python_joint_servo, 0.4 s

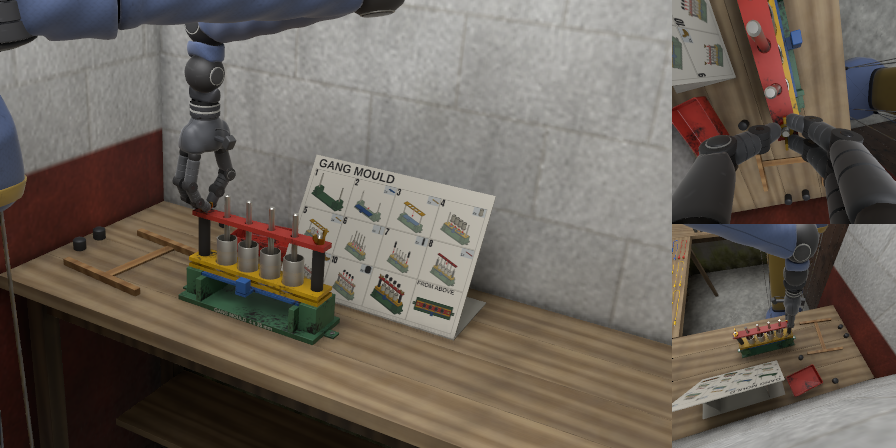R joints 94 32 -111 119 -72 -6 6, 622 -105 216, 1 0 -100, -98 19 -1, 5, tips 0 -15 175, 15 11 177, -15 14 178. Torso joints 884. Base. Camera -565 -1238 860, 76 52 -39, 58 -81 6
arm.servo_j([1.644, 0.556, -1.934, 2.071, -1.259, -0.112, 0.108])
arm.gripper.move(0.005)
arm.move_thumb(0.000, -0.015, 0.175)
arm.move_index(0.015, 0.011, 0.177)
arm.move_middle(-0.015, 0.014, 0.178)
torso.move(0.884)
base.move(0.000, 0.000, 0.000)

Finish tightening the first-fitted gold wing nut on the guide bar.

arm.servo_j([1.660, 0.551, -1.947, 2.071, -1.247, -0.093, 0.823])
arm.gripper.move(0.000)
arm.move_thumb(0.000, 0.007, 0.166)
arm.move_index(0.015, -0.005, 0.171)
arm.move_middle(-0.015, -0.005, 0.170)
torso.move(0.879)
